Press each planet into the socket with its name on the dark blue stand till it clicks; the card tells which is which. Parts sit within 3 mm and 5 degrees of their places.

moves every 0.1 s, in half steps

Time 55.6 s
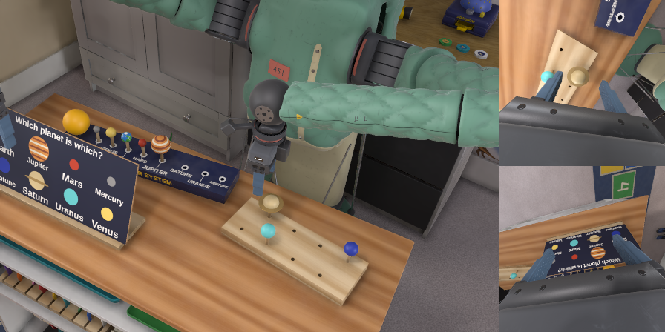C545 R387673442500600500412500547110e377638564 L519715458500600500535500594070e638635419

L537534479
L518526491
L506514498
hold
hold
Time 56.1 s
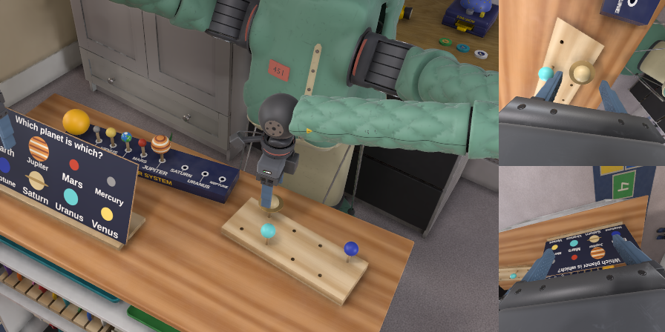C545 R386674442500600500412500547110e377638564 L524721455500600500536500593070e643639419

hold
L503522500
L501548502
L501562502e464516483
L503562500e465514484
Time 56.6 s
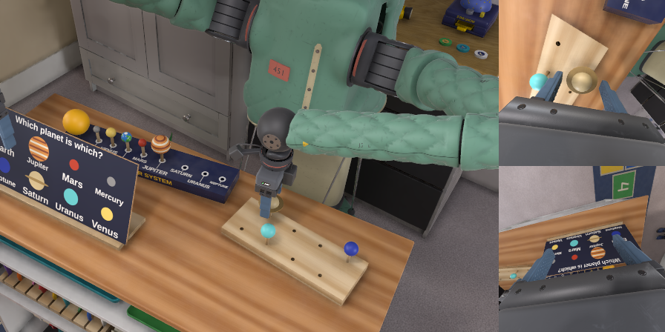C545 R387673442500600500412500547110e377638564 L524729455500600500536500593070e641643416

L503548500
L503528500
L503512500
hold
hold
L503500500500500500460
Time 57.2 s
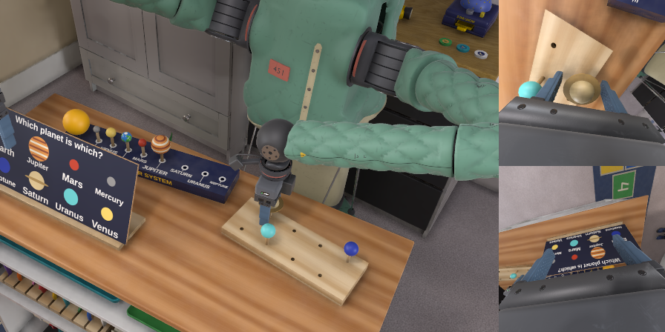C545 R387673442500600500412500547110e377637564 L524736455500600500536500593070e639646415

L503500500500500500460
L501500502500500500460
L501500502500500500460
L503494500500500500490
L503472500500500500490
